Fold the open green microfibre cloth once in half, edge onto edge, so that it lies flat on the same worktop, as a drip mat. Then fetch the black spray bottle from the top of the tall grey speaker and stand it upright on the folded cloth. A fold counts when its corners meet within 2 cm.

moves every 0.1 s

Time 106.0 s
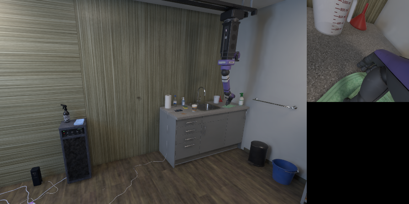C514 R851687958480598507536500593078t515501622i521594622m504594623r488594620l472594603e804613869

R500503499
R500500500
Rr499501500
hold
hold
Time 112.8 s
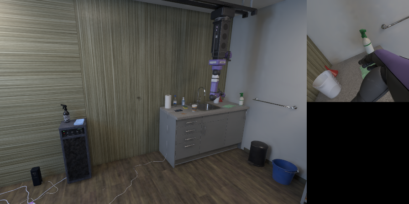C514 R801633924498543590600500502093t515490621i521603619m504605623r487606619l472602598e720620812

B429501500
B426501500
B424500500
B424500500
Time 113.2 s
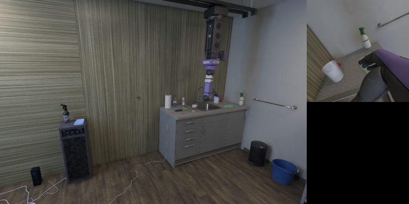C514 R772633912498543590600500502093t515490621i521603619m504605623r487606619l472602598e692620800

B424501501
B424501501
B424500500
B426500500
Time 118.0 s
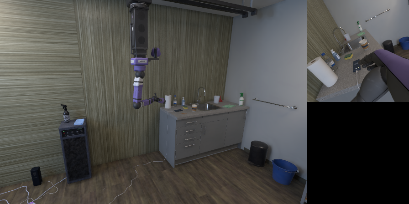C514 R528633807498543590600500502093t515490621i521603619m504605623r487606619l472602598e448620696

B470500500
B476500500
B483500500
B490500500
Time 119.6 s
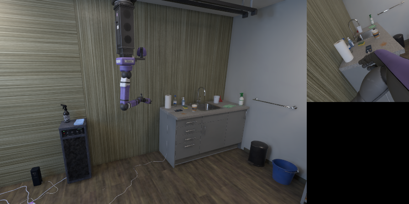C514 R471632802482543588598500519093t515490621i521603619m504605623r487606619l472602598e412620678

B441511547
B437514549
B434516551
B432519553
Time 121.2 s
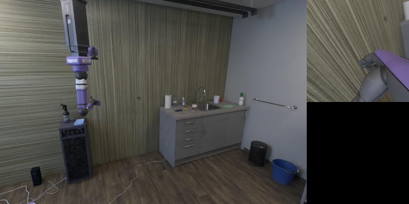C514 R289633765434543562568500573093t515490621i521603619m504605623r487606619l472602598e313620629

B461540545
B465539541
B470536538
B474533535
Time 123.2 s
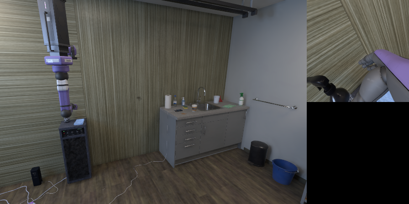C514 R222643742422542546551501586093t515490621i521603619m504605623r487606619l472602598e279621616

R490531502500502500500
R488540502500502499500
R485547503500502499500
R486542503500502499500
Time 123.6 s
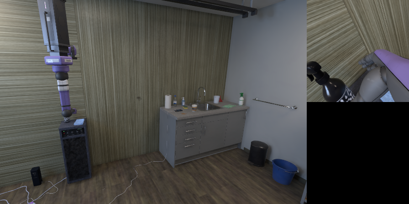C514 R217659743423543548553501585093t515490621i521603619m504605623r487606619l472602598e278621622

R490530502500502499500
R496515501
R499505500
hold
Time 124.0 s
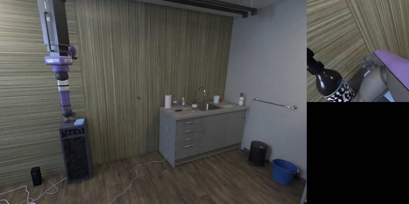C514 R214667743425543549555500584093t515490621i521603619m504605623r487606619l472602598e276621625

hold
R493505505
R486511510
R477515516
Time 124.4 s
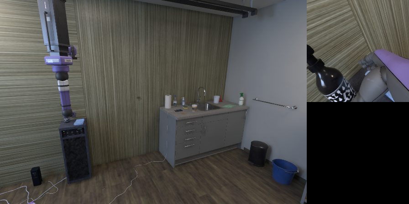C514 R211669745424543549555500584093t515490621i521603619m504605623r487606619l472602598e274622629

R474519518
R470518520500500499500
R470516520
R472512519
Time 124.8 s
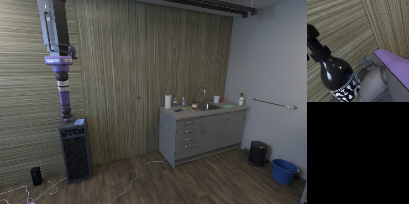C514 R199676753425544549555500584093t515490621i521603619m504605623r487606619l472602598e263620642

R475509517
R479505514
R484503510
R491501506
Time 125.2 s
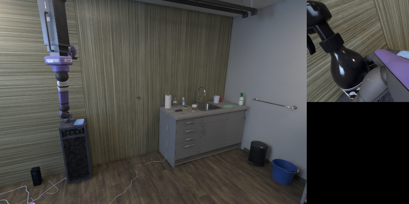C514 R190679759425544549555500584093t515490621i521603619m504605623r487606619l472602598e254616652

R497501502
hold
hold
Rt500503500i500496501m500495500r500496500l500497502
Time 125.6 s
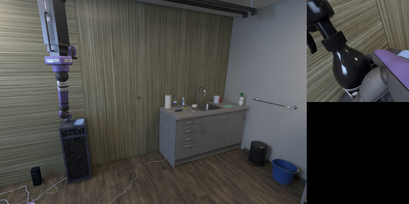C514 R190679760425544549555500584093t515490621i521604619m504605623r487606619l472602598e253616653

Rm500494500r500495500
Ri500497501m500494500r500495500l500497502
Rt500507500i500500501m500494500r500495500l500497502
Rm500494500r500495500l500496502
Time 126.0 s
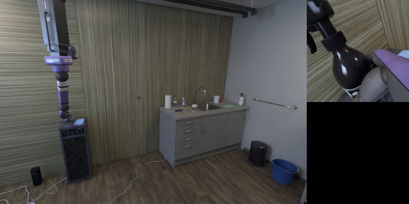C514 R190679760425544549555500584090t515494622i521600620m504598623r488600619l472598600e253616653

Rt500507500i500504498m500494500r500495500
Rt500505500m500494500r500495500l500496502
Rt500505500m500494500r500495500l500496502
Rt500504500m500495500r500495500
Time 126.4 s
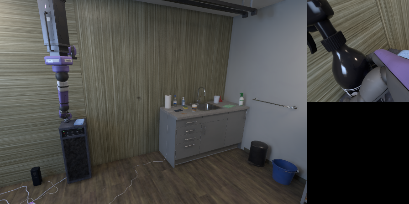C514 R190679759425544549555500584080t516502622i521604619m504591623r488593619l472593603e253616653

Rt499504500m500499500r500495500l501496502
Rt499503500r500495500l501496501
Rt500503500r500495500l500496501
Ri500497501m500498500r500503500l500503499
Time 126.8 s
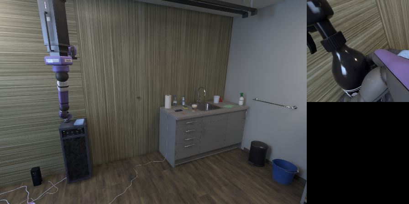C514 R190679760425544549555500584077t515505622i521604619m504590623r488589619l472588604e253616653

Rt501515500i500491503m500495500r500503500
Rt501527498i500486504m500491500
Rt501529496i500486503m500490499r500499500
Rt501529495i500487503m500487499r500495500l500499501
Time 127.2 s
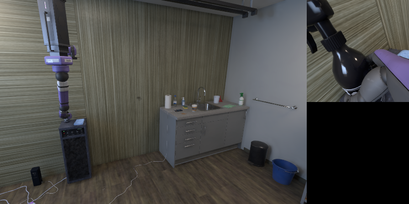C514 R190679759425544549555500584069t516509622i521597621m504589623r488591619l472592603e253616653

Rt501529494l500498501
Rm500487499r500495500
Rr500498500
hold
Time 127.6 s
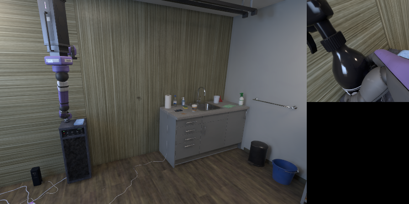C514 R190679760425544549555500584067t516509622i521596621m504587623r487588619l472590604e253616653

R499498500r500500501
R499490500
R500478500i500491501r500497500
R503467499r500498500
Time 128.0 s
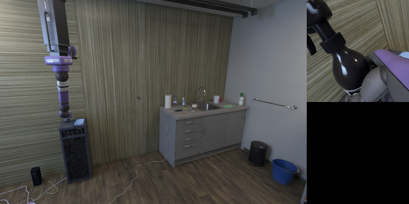C514 R190675759425544549555500584067t513509622i521595621m504588623r487589620l472590604e255617651

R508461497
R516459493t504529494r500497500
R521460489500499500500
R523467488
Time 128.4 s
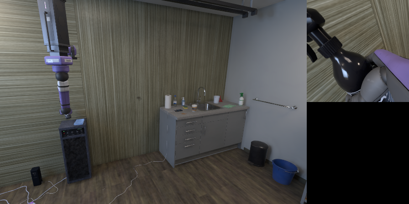C514 R195660756425544549554500584064t514511622i521595622m504584623r487588620l472590604e264620641

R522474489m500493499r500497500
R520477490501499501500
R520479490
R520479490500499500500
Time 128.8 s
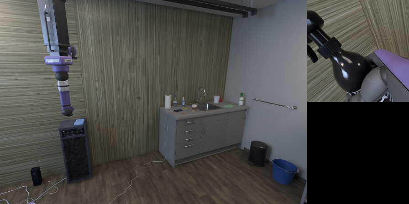C514 R205650752424544548553500584064t514511622i521595622m504584623r487588620l472590604e272622632

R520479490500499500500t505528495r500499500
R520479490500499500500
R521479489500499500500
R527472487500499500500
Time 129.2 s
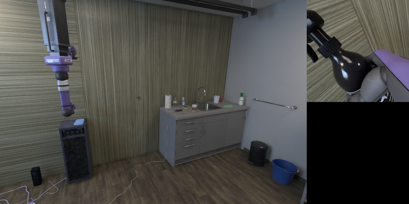C514 R213641747423544547552500585064t514511622i521595622m504584623r487588620l472590604e276621625

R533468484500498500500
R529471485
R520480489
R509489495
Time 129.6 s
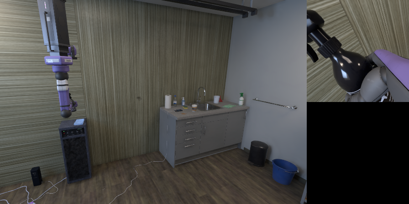C514 R224631741423544546551500586064t515511622i521595622m504584623r487588620l472590604e279620615

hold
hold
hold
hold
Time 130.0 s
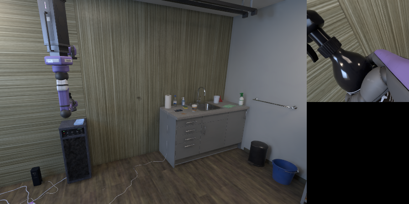C514 R225630741423544546551500586064t515511622i521595622m504584623r487588620l472590604e279620615

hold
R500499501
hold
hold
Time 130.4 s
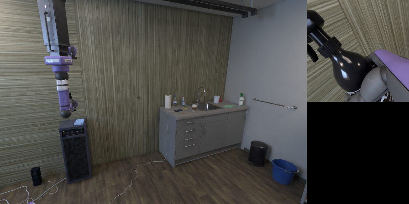C514 R225630741423544546551500586064t515511622i521595622m504584623r487588620l472590604e279620615

hold
Rt505528494i499493501r500498500
B502498498
B504494494
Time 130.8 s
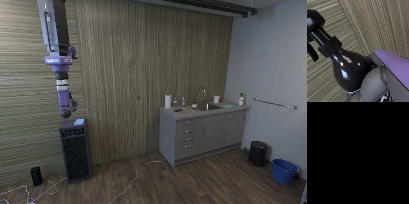C514 R225630741423544546551500586064t515511622i520596621m504584623r487588619l472590604e279620615

R501499501 B506488489
B509484484
B513480479
B516475475
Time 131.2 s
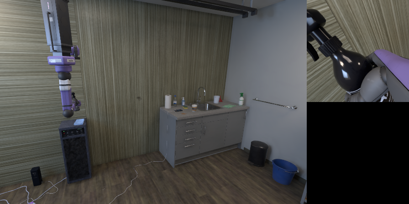C514 R237630746425544549555500584064t516511622i519596621m504584623r487588619l472590604e285620618

B519470471
Rt502527494i501492501r500499500 B523467467
B527464463
B530460459
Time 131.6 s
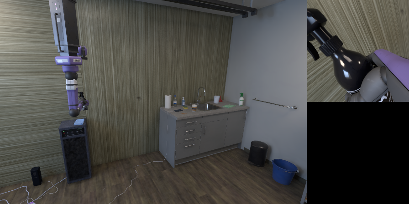C514 R262630756430544556562500578062t516512622i520594621m504585623r487589619l472590604e298620624

Rm500491499r500496500 B534457456
B539455453
B543453450
B546452448
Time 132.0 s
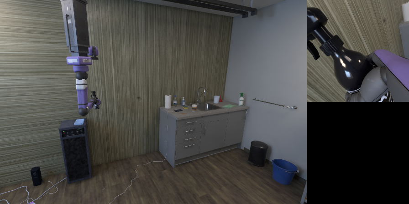C514 R301630769438544565572500569062t516513622i520593621m504585623r487589619l472590604e319620633

B550452446
B555452444
Rt501525495i502496501 B558452443
B561454442
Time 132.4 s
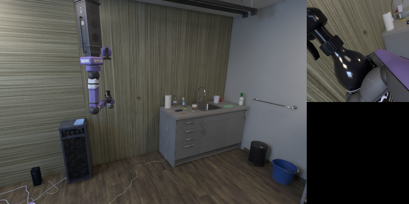C514 R348630782449544574582500557062t516513622i520593621m504585623r487589619l472590604e344620645

B564457442
B566459442
B566462442
B567465443
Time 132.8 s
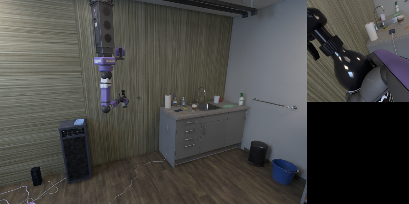C514 R398630792462544582591500542062t515513622i521594621m504585623r487589619l472590604e371620658

B567469444
B566473445
Rt501525495l500498501 B564477447
B562480449
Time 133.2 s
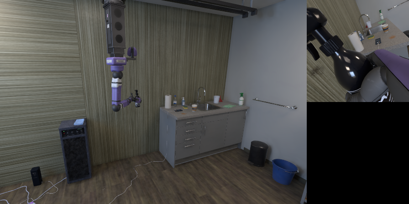C514 R445630799475544587596500527062t515513622i521594621m504585623r487589619l472590604e396620670

B559483452
B555487455
B551490458
B547492461
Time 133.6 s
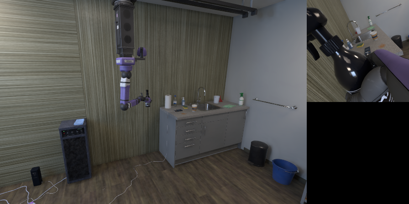C514 R482630802487544589599500514062t515513622i521594621m504585623r487589619l472589604e417620681

B542494465
B537496469
B532497474
B526498478
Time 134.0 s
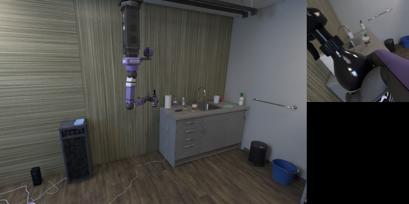C514 R506630802495544590600500505062t515513622i521594621m504585623r487589619l472589604e430620688

B521499482
B515500487
B510500492
hold
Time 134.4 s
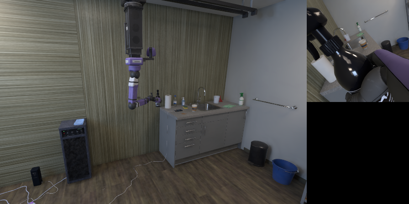C514 R517630802499544590600500501062t515513622i521594621m504585623r487589619l472589604e436620691

B504500499
B508500500
B515500500
B522500500
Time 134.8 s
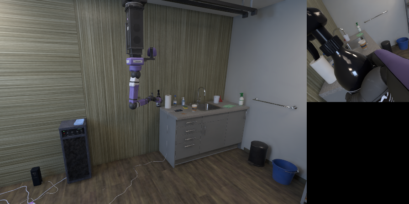C514 R520630803499544590600500501062t515513622i521594621m504585623r487589619l472589604e439620692

B529500500
B536500500
B542500500
B547500500
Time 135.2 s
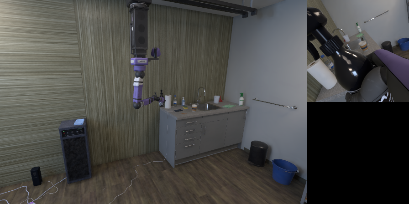C514 R532630809499544590600500501062t515513622i521594621m504585623r487589619l472589604e452620698

B552499500
B557499500
Rt500525494i500496501m501491499r501496501l499499500 B561500500
B565500500
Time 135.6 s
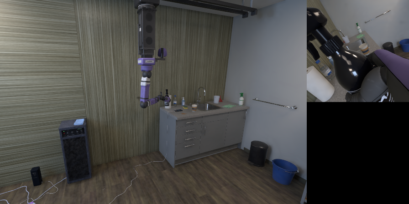C514 R554630818499544590600500501062t515512622i521594621m504585623r487589619l472589604e473620707

B568500500
B571500500
B574500500
B576499500
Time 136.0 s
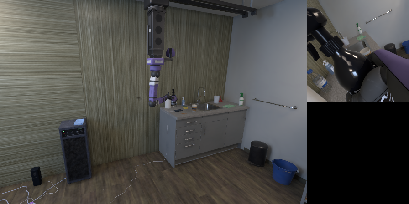C514 R581630829499544590600500501063t514512622i520595621m504585623r487589620l471590604e500620719

B576499500
B576500500
B576500500
B576500500
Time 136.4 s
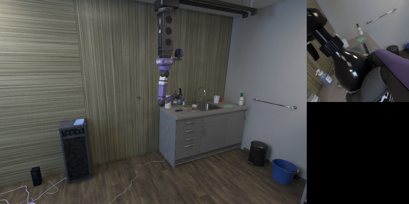C514 R610630842499544590600500501063t514512622i520595621m504585623r487589620l471590604e530620731

B575500500
B572500500
B569499500
B566499500
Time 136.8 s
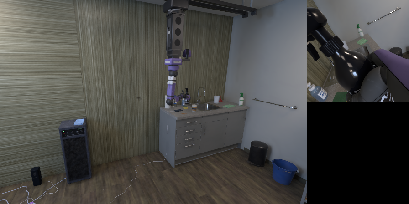C514 R638630854499544590600500501063t514512622i520595621m504585623r487589620l471590604e557620743

B563500500
B559500500
B554500500
Rt502525495l501498501 B549500499
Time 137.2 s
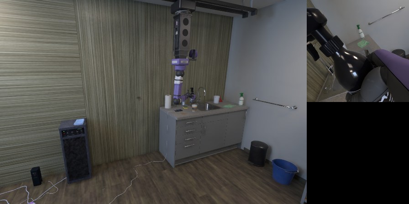C514 R661630864499544590600500501063t514512622i520595621m504585623r487589620l471590604e580620753

B543500500
B537500500
B531500500
B525499500
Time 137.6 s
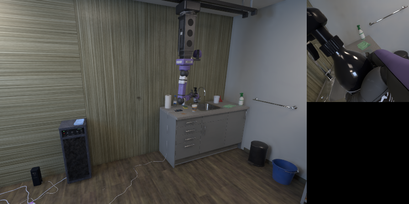C514 R676630870499544590600500501063t515512622i520595621m504585623r487589620l472589604e595620759

B518500500
B511500500
B505500500
B504500500
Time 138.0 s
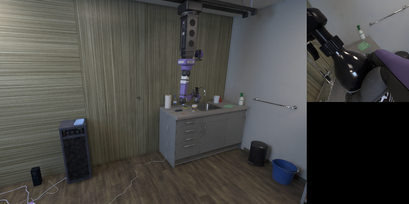C514 R681630872499544590600500501063t515512622i520595621m504585623r487589620l472589604e600620761

B508500500
B516500500
B524500500
B530500500
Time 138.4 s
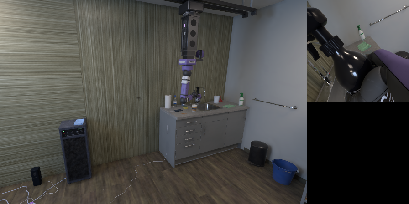C514 R686630874499544590600500501063t515512622i520595621m504585623r487589620l472589604e605620763

B536500500
B542500499
B548500499
B553500500
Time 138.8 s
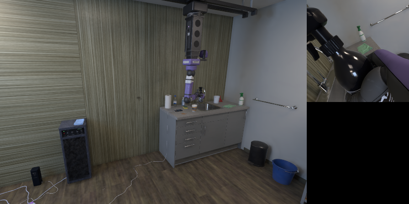C514 R702630881500544590600500500063t515512622i520595621m504585623r487589620l472589604e621620770

B557500500
B561499500
B565499500
B569500500
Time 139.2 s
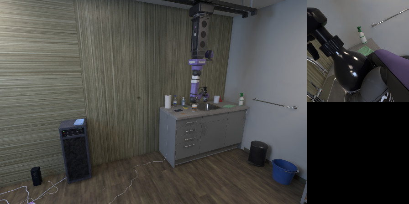C514 R725630890500544590600500500063t515512622i520595621m504585623r487589620l472589604e644620780

B572501499
B574500499
B575499499
B576500500
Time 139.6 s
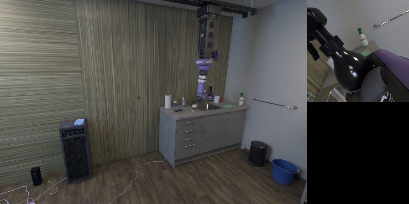C514 R753630902500544590600500500063t515512622i520595621m504585623r487589620l472589604e672620792

B577501500
B577500500
B576499499
B574500499
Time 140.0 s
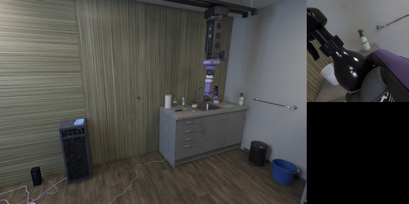C514 R783630915500544590600500500063t515512622i520595621m504585623r487589620l472589604e701620804

B571501500
B569500500
B566500500
B563500499
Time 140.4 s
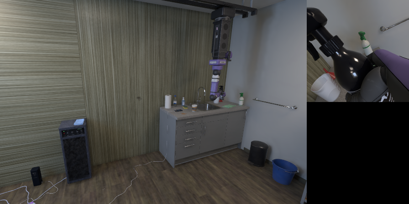C514 R809630926500544590600500500063t515512622i520595621m504585623r487589620l472589604e728620816

B558500500
B553500500
B548500500
B543500499
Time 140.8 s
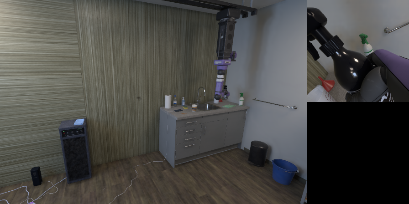C514 R830630935500544590600500500063t515512622i520595621m504585623r487589620l472589604e749620825

B537500500
B530500500
B524500500
B517500500
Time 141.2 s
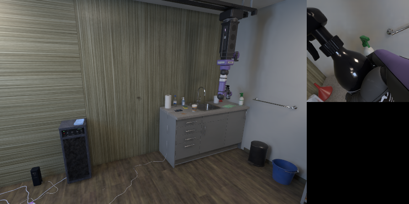C514 R843630940500544590600500500063t515512622i520595621m504585623r487589620l472589604e761620830

B511500500
hold
hold
hold
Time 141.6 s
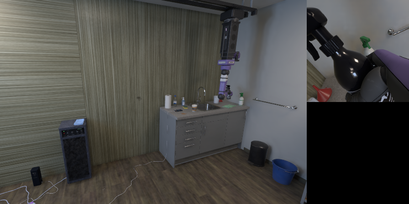C514 R845630942500544590600500500063t515512622i520595621m504585623r487589620l472589604e764620831

hold
hold
R506507503501500501500
R512516508503501501500t502526494i501495501m500492499r499497500l499499500
